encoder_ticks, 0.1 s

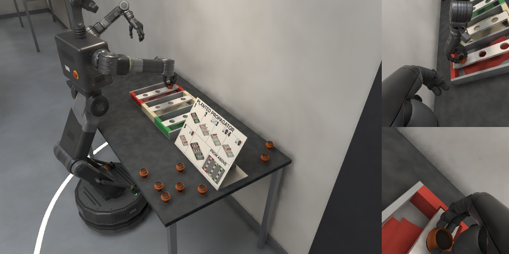R joints 74 14 -103 77 38 -60 84, 557 -14 77, 0 0 -100, 100 0 0, 28, tips 15 24 125, 24 66 126, 6 68 125, -10 42 58, -22 41 52. L joints 66 41 -31 70 89 -103 -55, 523 297 333, -1 0 -100, -20 98 0, 72, tips 15 -3 124, 24 -90 126, 6 -90 125, -10 -40 66, -21 -39 60. Torso joints 391. Base. Camera -693 -1580 1157, 55 59 -59, 73 -68 1
2889,2205,876,2918,2482,1360,3003,28,15,24,125,24,66,126,6,68,125,-10,42,58,-22,41,52,2803,2515,1693,2849,3065,880,1422,72,15,-3,124,24,-90,126,6,-90,125,-10,-40,66,-21,-39,60,391,0,0,2048

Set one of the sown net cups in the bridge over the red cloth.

2883,2204,875,2915,2476,1363,3005,13,15,31,123,23,62,125,6,66,125,-10,42,58,-21,41,52,2803,2515,1693,2849,3065,880,1422,72,15,-3,124,24,-91,126,6,-90,125,-10,-40,66,-21,-39,60,391,0,0,2048
